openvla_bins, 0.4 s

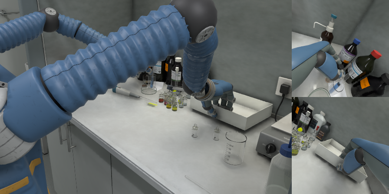R 313 63 1243, 27 74 62, 62 -63 48, 0, tips 27 60 197, 37 86 200, 8 83 199, -22 81 194. L 1 -154 1670, 60 32 73, 70 22 -67, 16, tips 27 -45 198, 28 -104 200, 11 -70 120, -19 -65 107. Camera 595, 1 -92 -39

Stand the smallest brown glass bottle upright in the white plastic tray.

129 136 132 128 128 128 0 128 128 128 128 128 128 128 128 128 128 128 128 127 128 128 128 128 128 26 128 128 128 128 128 128 128 128 128 128 128 128
